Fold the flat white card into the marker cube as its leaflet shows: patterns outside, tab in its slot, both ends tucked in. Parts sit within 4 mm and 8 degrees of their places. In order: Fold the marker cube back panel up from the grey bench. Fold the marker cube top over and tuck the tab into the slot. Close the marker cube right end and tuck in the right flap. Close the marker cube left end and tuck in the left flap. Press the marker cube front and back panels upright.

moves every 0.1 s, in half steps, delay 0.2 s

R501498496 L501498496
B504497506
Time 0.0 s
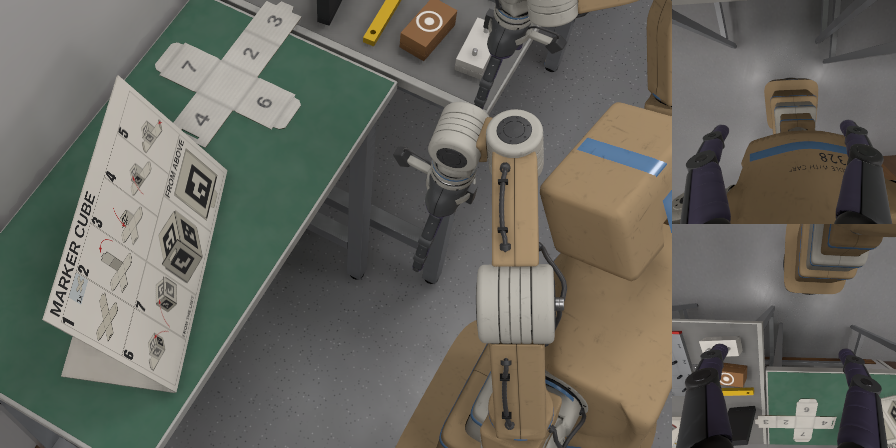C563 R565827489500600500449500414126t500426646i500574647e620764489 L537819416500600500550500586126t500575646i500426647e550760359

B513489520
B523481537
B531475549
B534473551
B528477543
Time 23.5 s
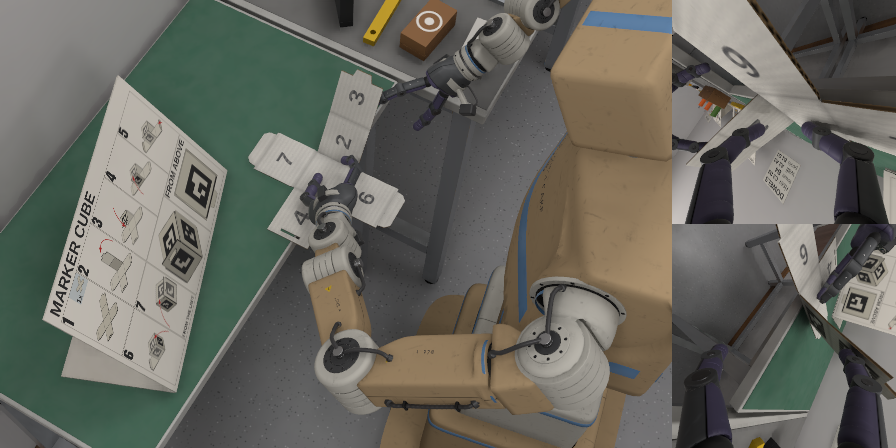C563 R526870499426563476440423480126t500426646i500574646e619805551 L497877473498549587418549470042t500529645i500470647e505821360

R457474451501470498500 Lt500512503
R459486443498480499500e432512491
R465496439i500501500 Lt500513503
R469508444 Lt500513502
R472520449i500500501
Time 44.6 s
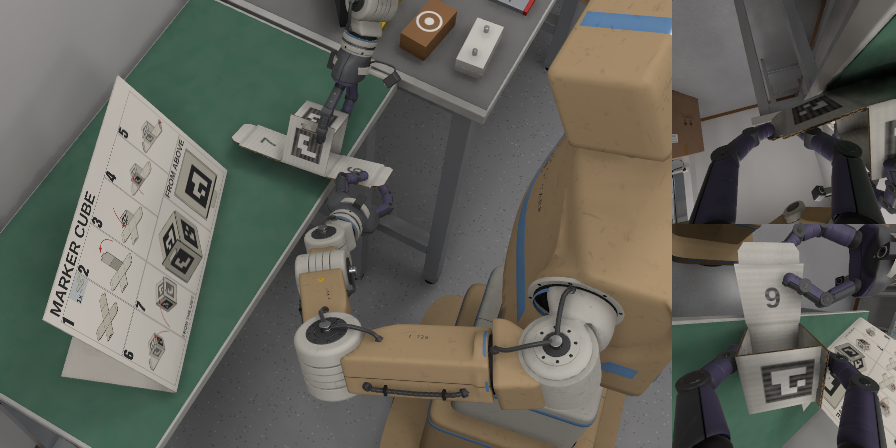C563 R497863485471577443464436432082t500445646i500544646e569790538 L514873464532550580415478548021t500519646i500481647e498806360

L497494501487480469500
L495494503489480469500
L492494504488482471500
L490494505490486478500
L487494507494490486500t500502501
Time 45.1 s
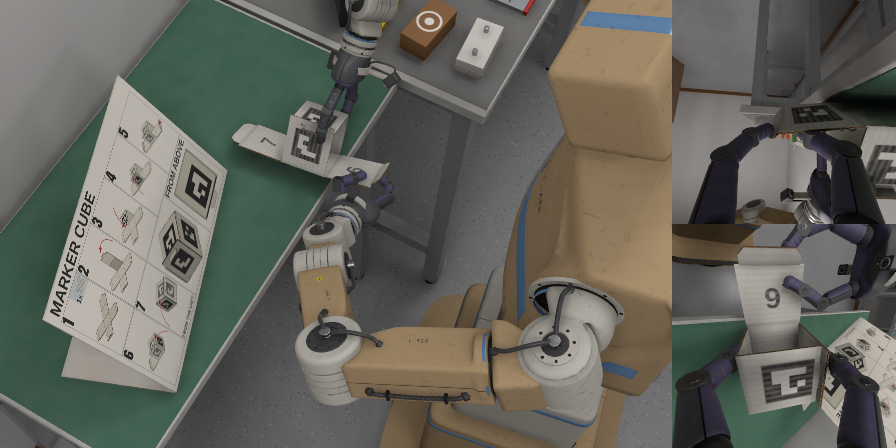C563 R497863485472577443464437431082t500445646i500544646e569790538 L514872465532550580406510532021t500518646i500480647e499808359

L486496506499496496500
L484498505501500503500t500504501i500503499
L484498503502504507500t500504501i500505499
L488498505503504509500i500507499
L493498502504504508500t500499500i500506498
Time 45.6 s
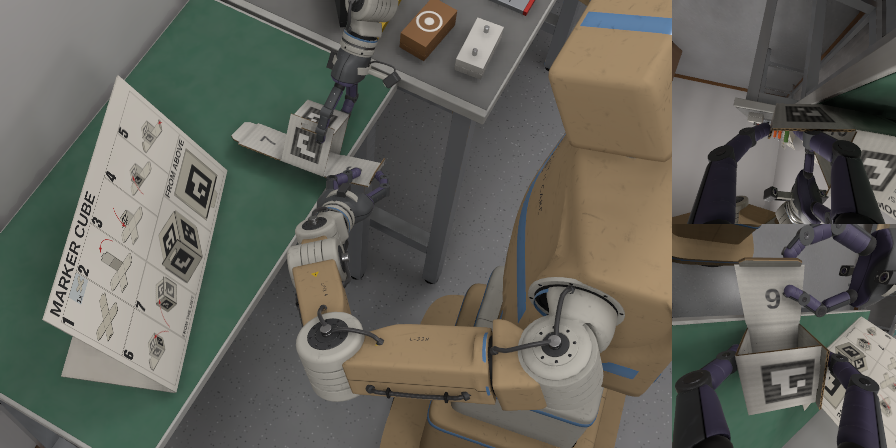C563 R497863485471577444464437432082t500445646i500544646e569790538 L511871467533550580405518527025t500519646i500477647e499808361

Lt500494498i500510497
L505494491t500490497i500514495
L512486481503500505500t500491497i500516495
L506476460504504508500t500504501i500503500
L495470448505506510500e485468453
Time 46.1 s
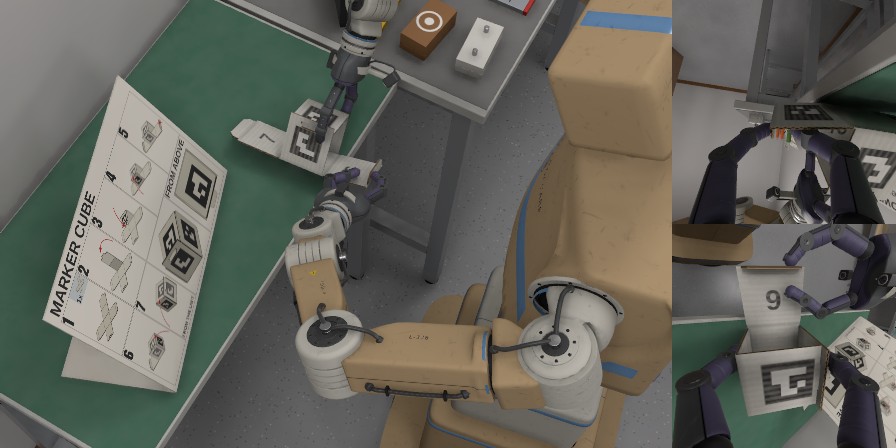C563 R496863486471577443464436432082t500445646i500544646e569790538 L511871466533550580406514530015t500513644i500481646e499807361

L491476462i500496502e490476472
hold
L503496497501502503500i500499500
L503498499
hold
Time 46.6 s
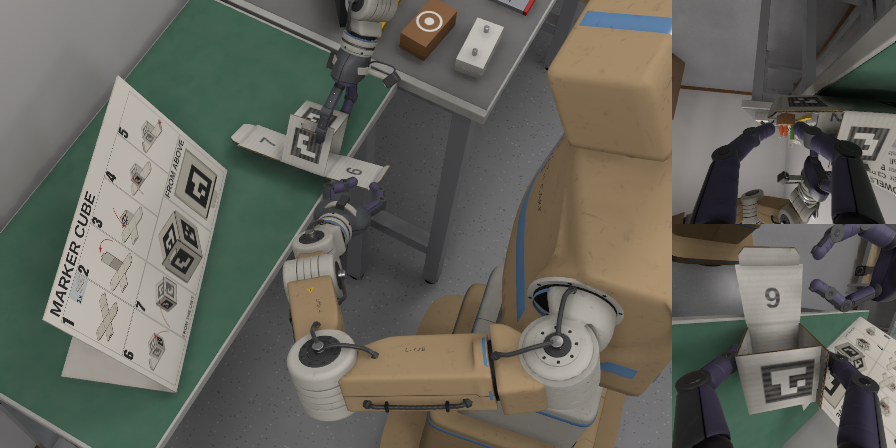C563 R496863485471577443464436432082t500445646i500544646e569790538 L510866459532550580406509532020t500519646i500482647e497803353

R503502497500500500500 L501498498499498497500t500506500i500494500
L502504492492490485500
L504512487488482471500
L504516482486478464500
L502516486486478466500
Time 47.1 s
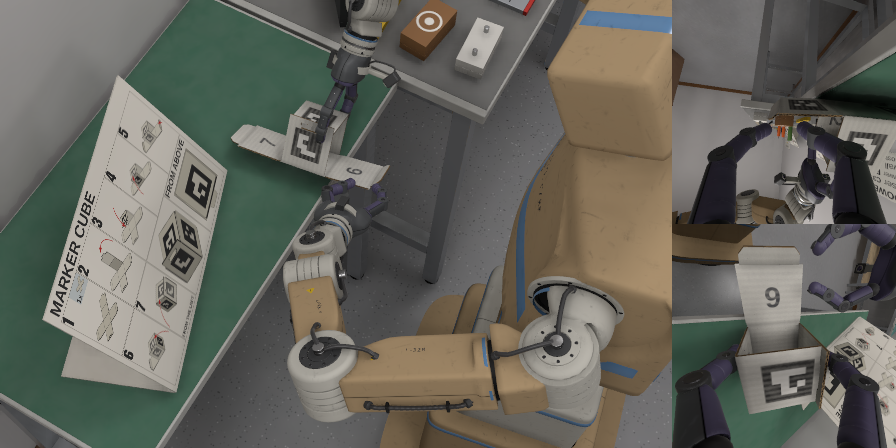C563 R496863485471577443464436432082t500445646i500544646e569790538 L510867458532551580405516528030t500524646i500477647e497803352

L509518505490486478500
L516522528
Ri500458489 L516518535
L513510533499498497500
Ri500459490 L507494525493492487500
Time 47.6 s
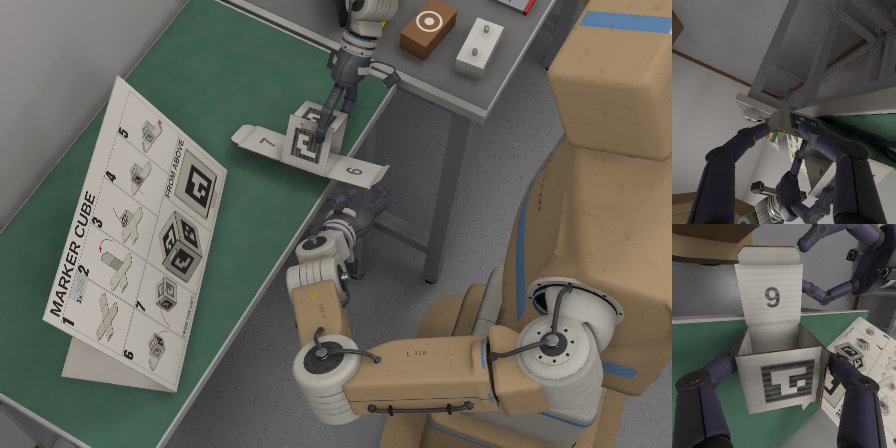C563 R496863485471577443464436432082t500445646i500544646e569790538 L512873460532551580408536514032t500525646i500476647e499809353

L500480519489484476500
L496470518484476464500
L495470515483470455500
L493474515485468455500
L491480514487466456500
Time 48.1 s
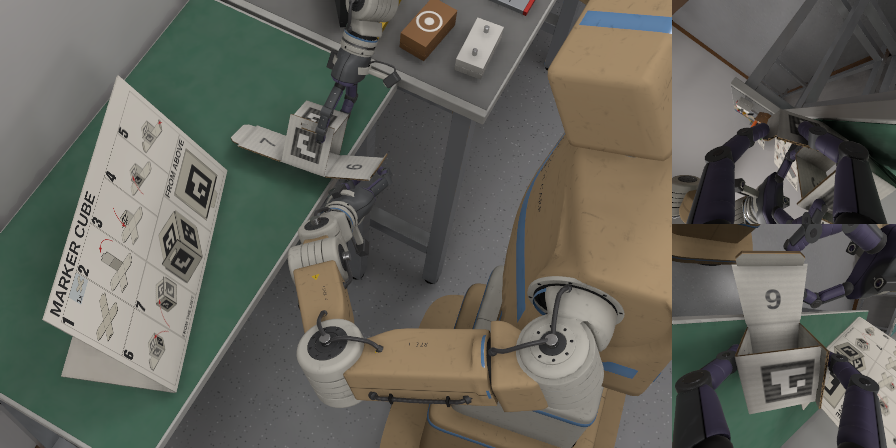C563 R496863485471577443464436432082t500445646i500544646e569790538 L512870466532551580417555498033t500525646i500475647e500810359

L488484513491466462500
L486488510495466469500e506514495
L485492508496466474500
L485492508499468477500i500503499
L484492510498462479500i500505499
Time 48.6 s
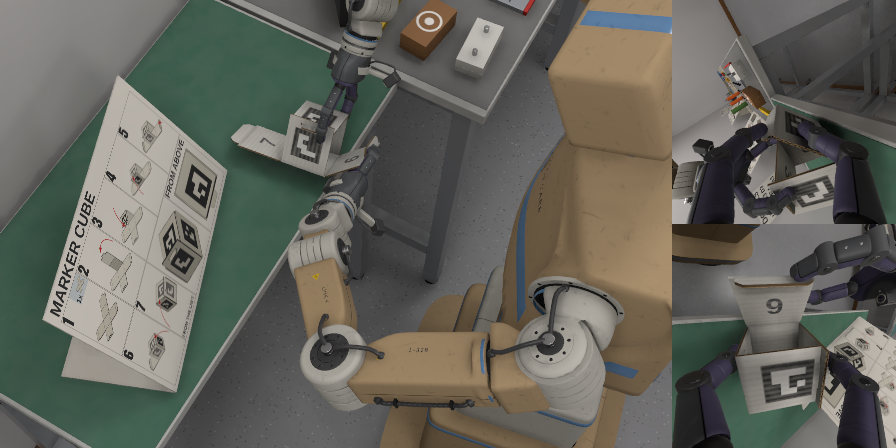C563 R496863485471577443464436432082t500445646i500544646e569790538 L509866470525548584446579471035t500525646i500473647e501813359

L484490510496458478500
L486490510495456477500i500507499
L486490510492456479500i500508498
L489490509493460483500i500509498
L490494505494468486500i500509498
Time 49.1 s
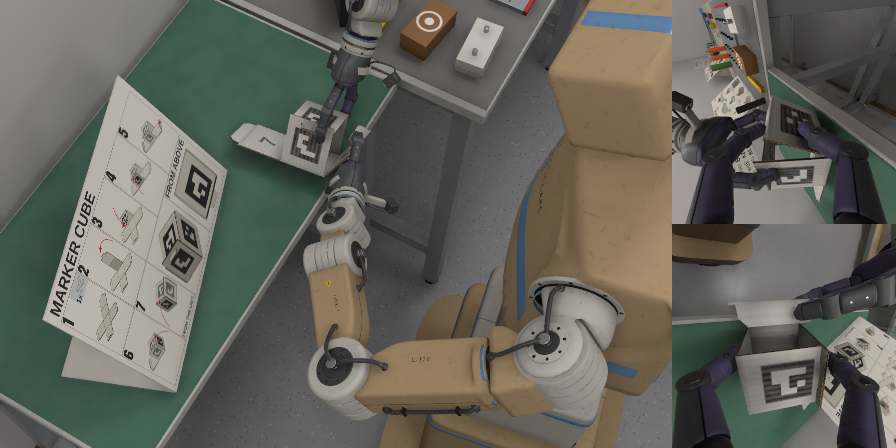C563 R496863485471577443464436432082t500445646i500544646e569790538 L505864474504548588477586454037t500525646i500471647e504819357

L495496503495480490500i500510498
L498498499497492497500
L499500496i500510498
hold
hold
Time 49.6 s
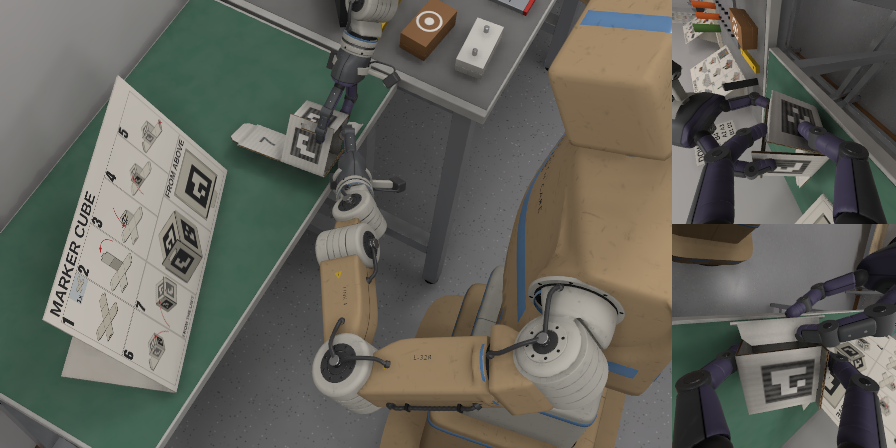C563 R496863485471577443464436432082t500445646i500544646e569790538 L503862475492551585495585448034t500525646i500474647e505821359

Li500509498
hold
hold
hold
hold
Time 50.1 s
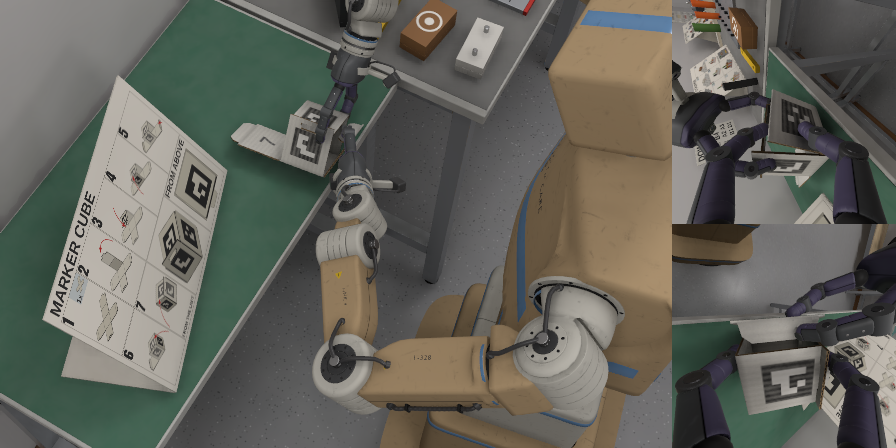C563 R496863485471577443464436432082t500445646i500544646e569790538 L503862475492551585495585448032t500525646i500476647e505821359

hold
L494500498498498499500i500507498
L490498499499496497500
L492498500500500500500
L494496500501502504500
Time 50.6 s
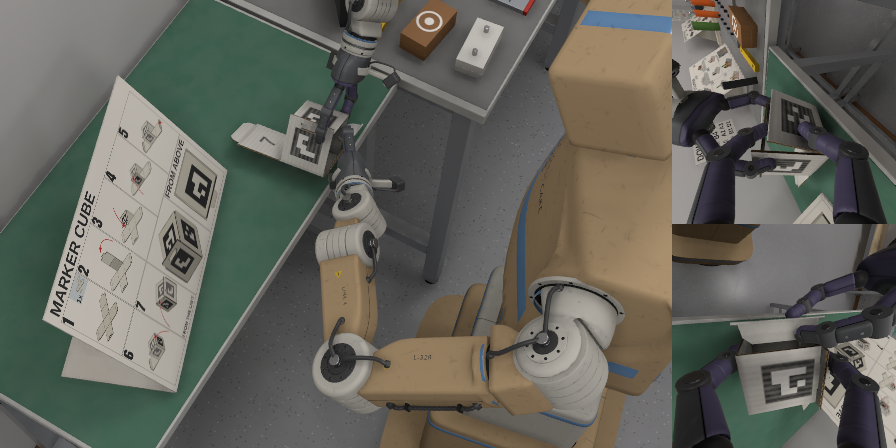C563 R496863485471577443464436432082t500445646i500544646e569790538 L502862475491552585496585448032t500525646i500476647e505821359

L497492501502504507500
L499488504501504509500e494490506
L502482507502504507500i500506498e493488508
L505476510502504507500e494488511
L510464516504504508500t500496500i500504499e495486515
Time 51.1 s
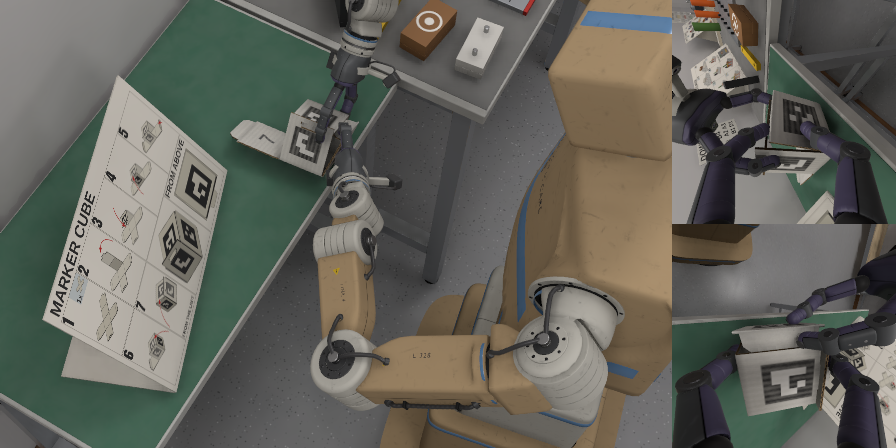C563 R496863485471577443464436432082t500445646i500544646e569790538 L501861477491551586493585448034t500528646i500477646e505820360

L511458518504504508500t500496500i500498501
L504470514t500496500i500495502
Rt500526499i500457488 L495486509t500496499i500495501
L486492506i500496501
Ri500458489 L484494505
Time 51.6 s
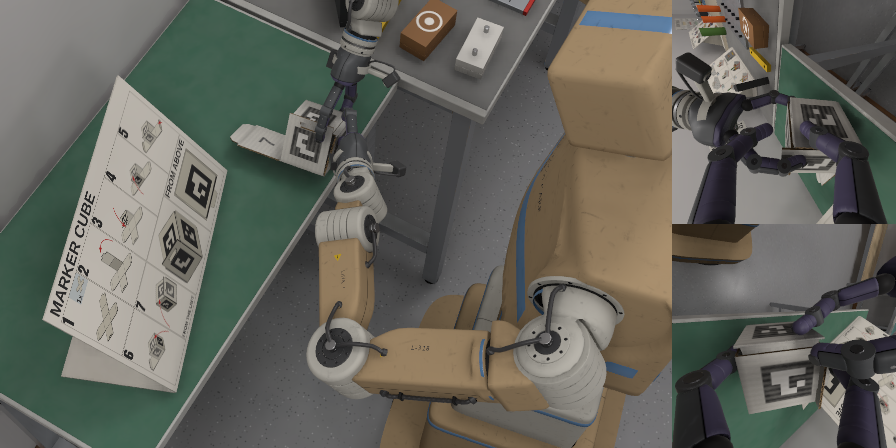C563 R496863486470577443464436432082t500445646i500544646e569790538 L502855480491549587488586450032t500527647i500478646e503817363

Rt500527499i500460490 L484494505t500495498
L482494505t500494498
Ri500459489
hold
hold
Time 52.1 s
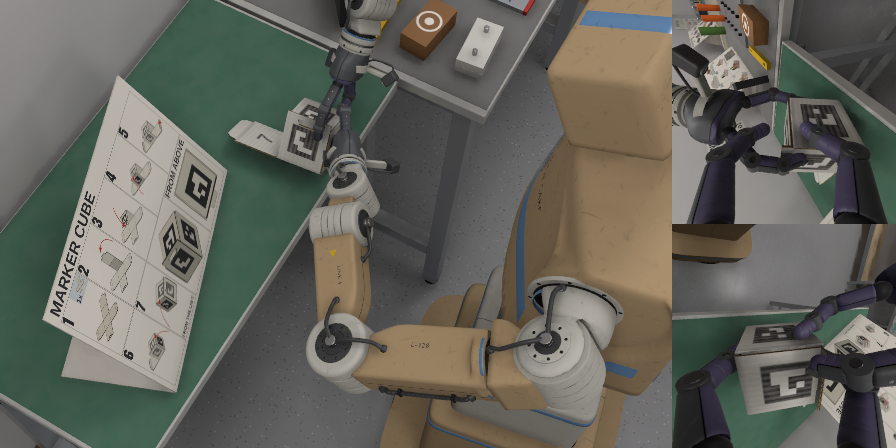C563 R496863486470577443464436432082t500445646i500543646e569790538 L500855482492550586489586450033t500526646i500476647e503816364

L512496489502498501500t500495500i500505500
L529498475t500496501
R506500494 L524494464501498498500t500496501i500505500
R504496495i500460490 L508486456499496491500t500499500i500504499
R503492497501496498500 L490478451496486478500t500492497i500513496
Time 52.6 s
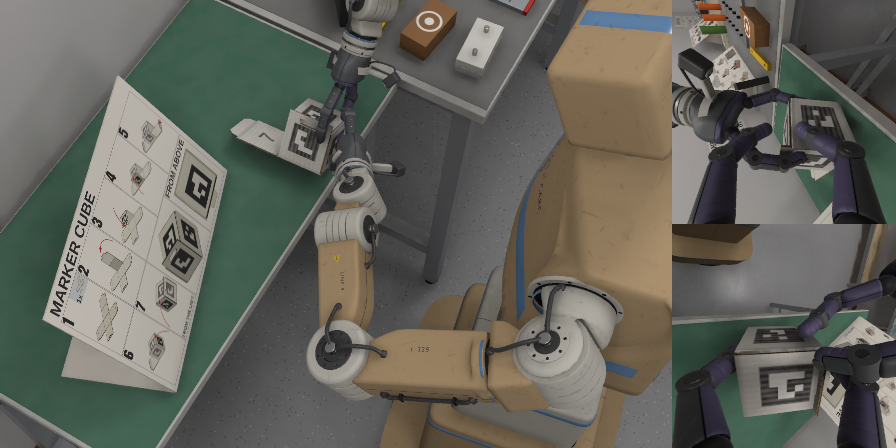C563 R497863485471577443464436432082t500445646i500543646e569790538 L503854479491549587490586450025t500521646i500479647e503817362

R504490501500492500500 L481476448494476467500t500499500i500501500e487482467
R505492504500486500500 L478482457494464452500i500498501e489482482
R506494506502480501500 L477490474494454439500
R506496508502474501500 L473506493496446434500
R507496511502470501500 L470518507500442435500
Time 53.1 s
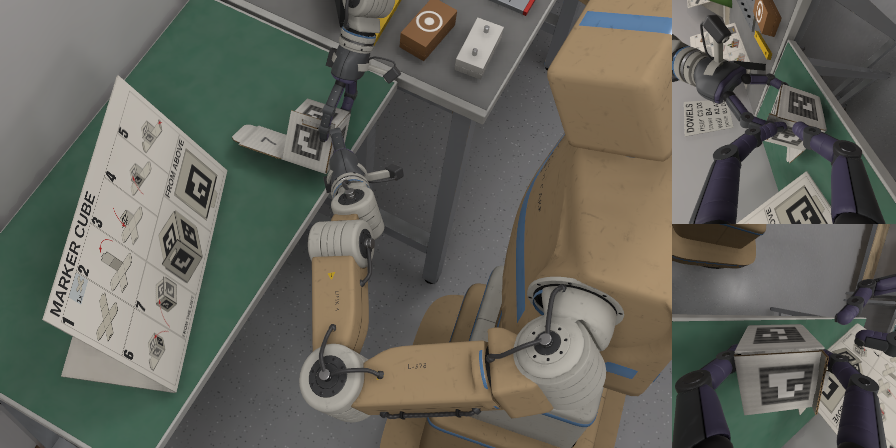C563 R497862486476577441469436429082t500445646i500543646e568789537 L499850467488555582526582449018t500519646i500484646e501815354

R509496511504468501500 L470524509503440436500
R509496511504468501500 L471522506508440435500
R507494511504468501500 L470522501512440435500
R507494511502468501500 L470524497514440435500
R507494511502472501500 L465524491518444436500e521530500
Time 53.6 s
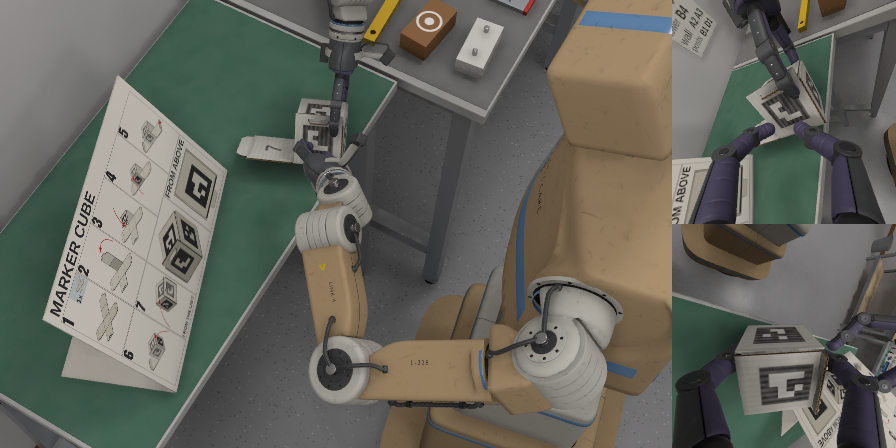C563 R499862490492578438491437423082t500445646i500543646e561785531 L490856469482562576587546483021t500519646i500482647e504820359

R506494508501478503500 L462522488521448440500e519528493
R505496504502482501500 L454522486524454438500
R506498502502488501500 L450524486524460438500
R504502499 L441528488526466439500
R504506499 L440530490525472441500e511506524
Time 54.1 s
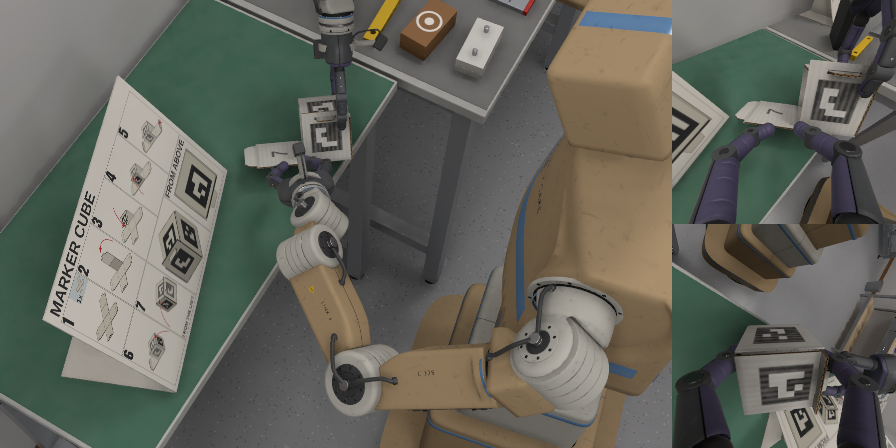C563 R500861493504579438508438422082t500445646i500543646e553783521 L479863467482559578595489531021t500519646i500482647e510828359

R505508497 L448530492522478450500e508498536
R505506497 L461526496516482463500e504492539
L480514498508490482500e502490528
hold
hold
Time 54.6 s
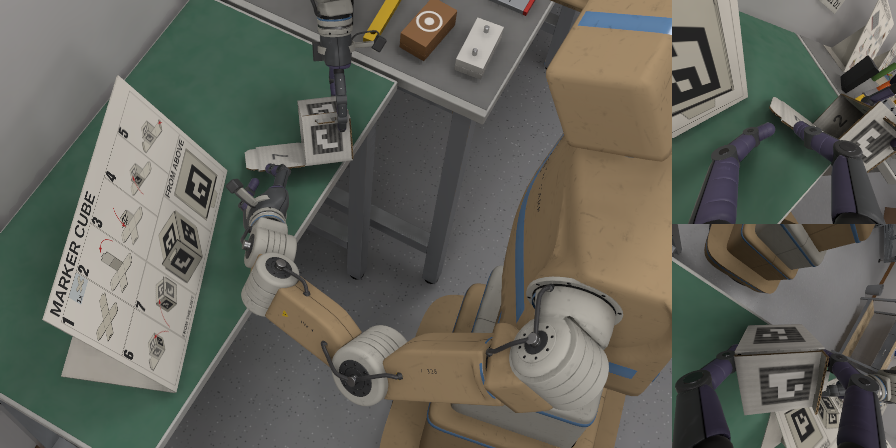C563 R500863493505579439509439422082t500445646i500543646e553784520 L466871465489551586571444542021t500519646i500482647e512829365

hold
L501496503
L501496511499498502500
L499504523
L499512531499500504500
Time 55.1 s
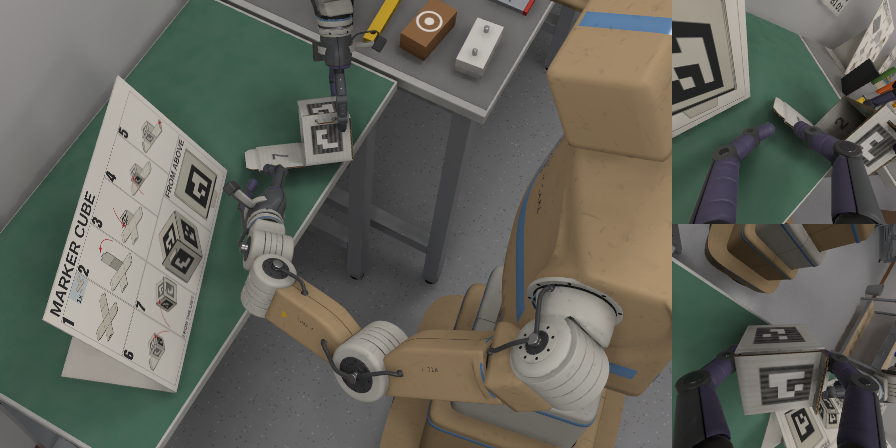C563 R500863493505579439509439422082t500445646i500543646e553784520 L465871466489550586570443543021t500519646i500482647e512829367

L499510529498508514500
L502506520497514524500
L503502511497516530500
L504496508496518532500
L503494503495518530500
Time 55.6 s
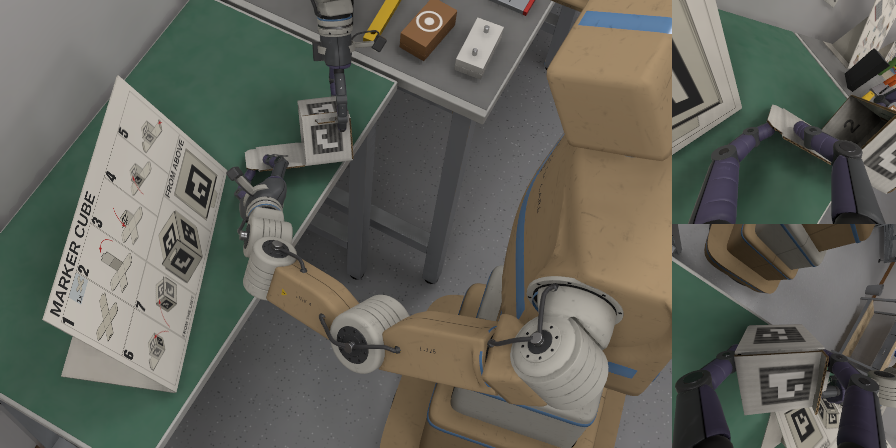C563 R500863493505579439509439422082t500445646i500543646e553784520 L465874473488551585579453539021t500519646i500482647e512824375

L504490501495516530500
L506490500497516530500
L506492500497518530500t500499500
L504492499497518530500
L506494500495518530500
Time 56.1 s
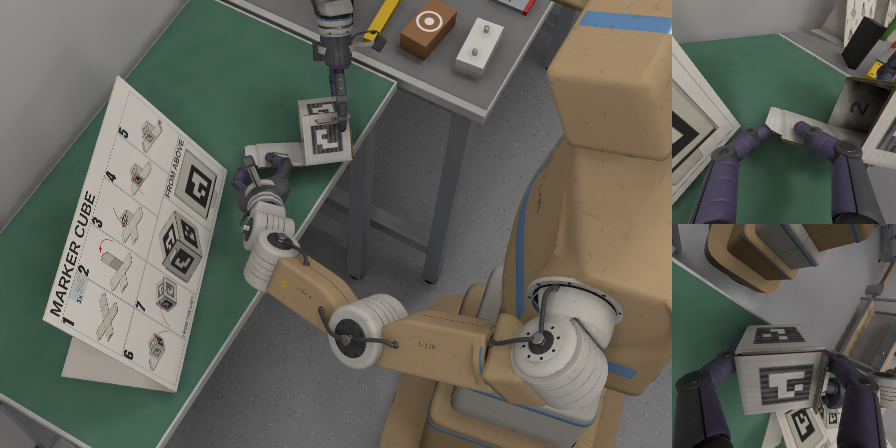C563 R500863493505579439509439422082t500445646i500543646e553784520 L465873474487550585594479526022t500520646i500481647e511822375

L507494498495518530500t500498499
L509494499495518530500
L511494499497518530500i500501499
L513494500497518530500i500502499
L516494501497514524500
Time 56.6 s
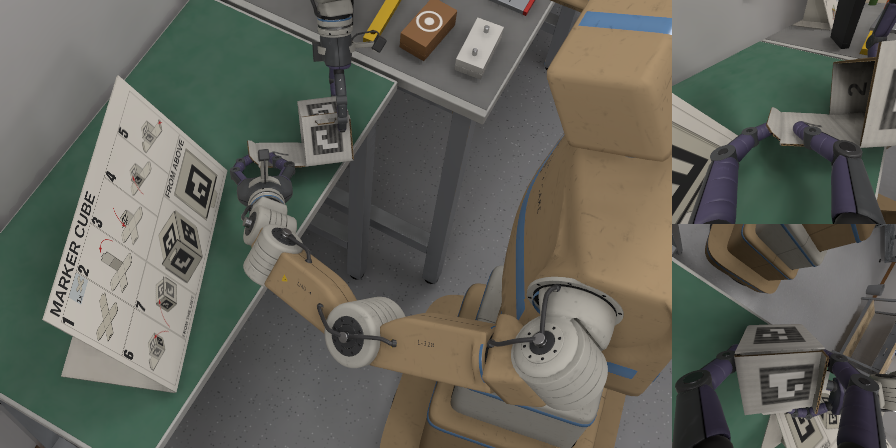C563 R500863493505579439509439421082t500445646i500543646e552784520 L465872475488551585599503512022t500519646i500480647e510821375

L518494502498510514500t500501500i500504499
L521496500499504504500
L523498501501500498500t500503501i500505499
L521498500502496494500t500503501
L519498500503496490500t500499500i500507498
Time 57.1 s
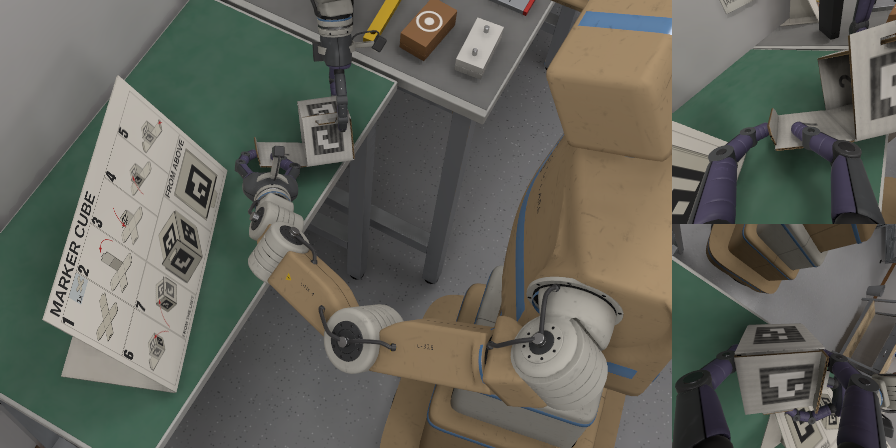C563 R500863493505579439510439421082t500445646i500543646e553783520 L468870476487551585598520503022t500517645i500478647e510822373

L515498498500496492500t500495498i500511496
L509498499t500491497i500516495
L498494493501500496500t500493498i500515495
L490488484501500496500
L491476463502496492500t500508503i500500501
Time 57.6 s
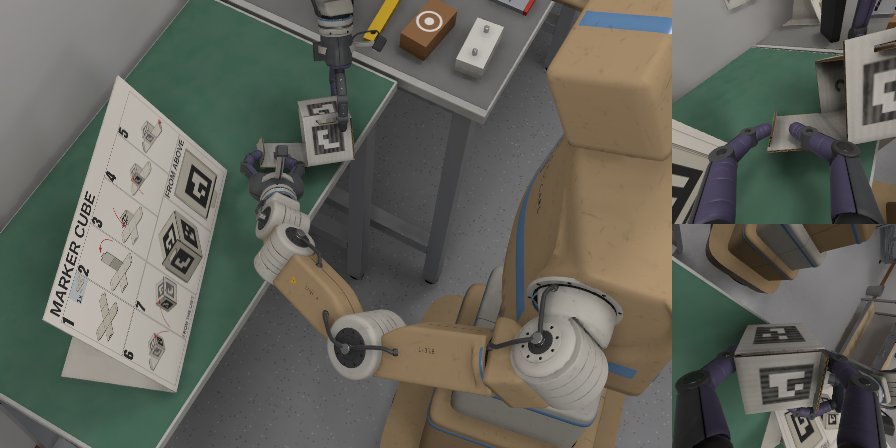C563 R500863493505579439510439422082t500445646i500543646e553784520 L470871476487551585599515506015t500512644i500480646e511825371

L497468449501494490500i500496502e485502447
L502478461500496492500i500494502
L501490484i500497501
L501496496i500499500
hold
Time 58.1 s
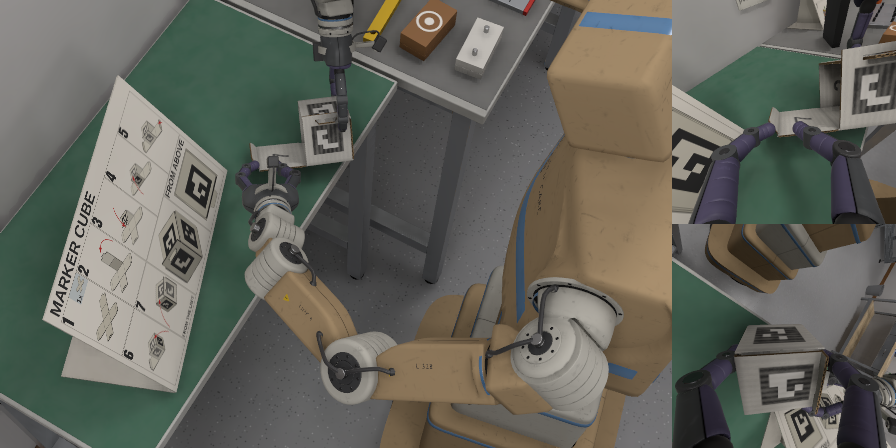C563 R500863493505579439510439422082t500445646i500543646e553784520 L468866468488551585599509509020t500519646i500482647e508825363

hold
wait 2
L500506492500508515500t500506500i500494500
L498514487497516529500
L497520482495520534500
L496520486496518532500
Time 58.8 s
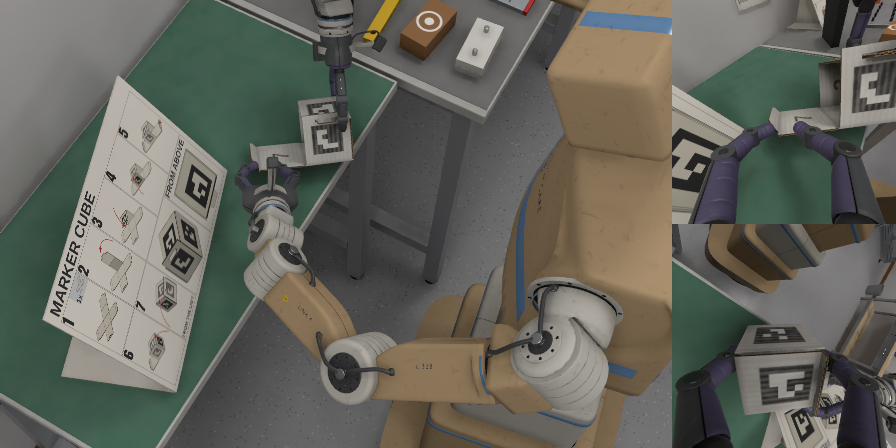C563 R500863493505579439509439422082t500445646i500543646e553784520 L468867468488551585599513507023t500520646i500481647e508825362

L496522505497512522500
L497520529
L499516537
L500508534499500504500
L505494525498508514500
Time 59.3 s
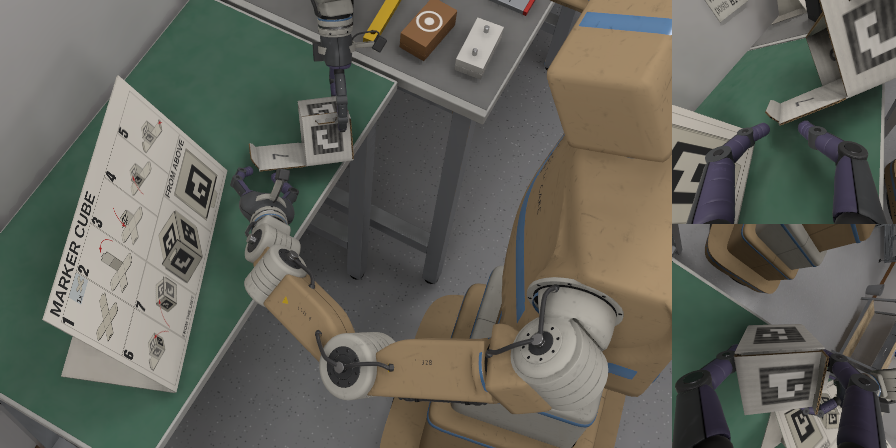C563 R500863493505579439509439422082t500445646i500543646e553784520 L466873468488550586594534494033t500525646i500475647e508824365

L509478518497516529500
L512468516494526544500
L515466517491532554500
L519468514491532554500
L520476510493530550500i500501500
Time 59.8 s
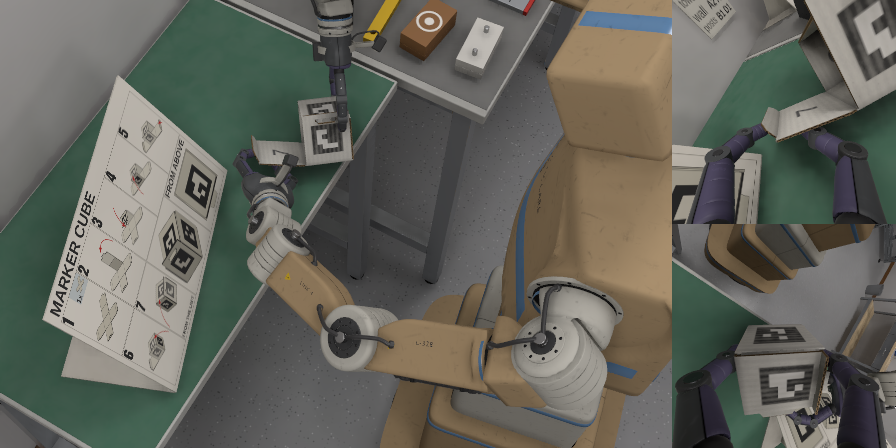C563 R500863493505579439509439422082t500445646i500543646e553784520 L467872475487550586587547485033t500525646i500475647e508820372

L521484507494526544500
L523486507496522539500
L525490506496520532500i500502499
L524492503495518530500i500503499
L524492503496518532500i500504499e492486500
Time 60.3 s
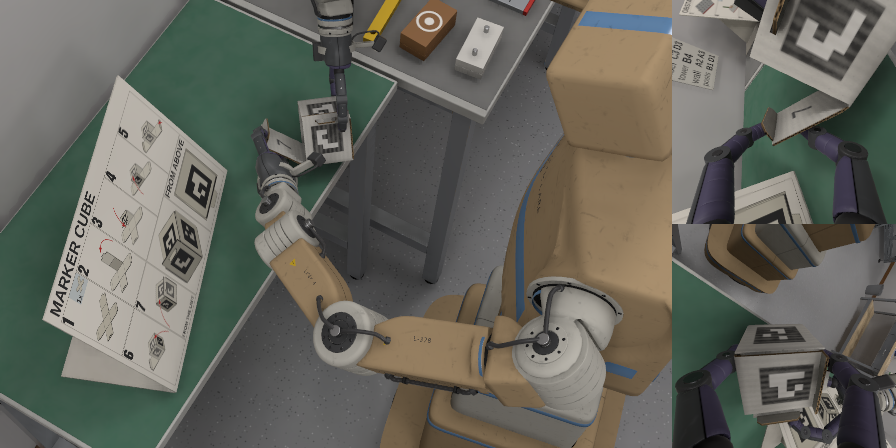C563 R500863493505579439509439422082t500445646i500543646e553784520 L470866479487550585551577462034t500525646i500474647e506817370

L523488505495520534500i500505499e493484502
L525488506495522536500i500506499e494486505
L525490506495522536500i500507499
L522492505494520532500
L518494504496516526500i500508499
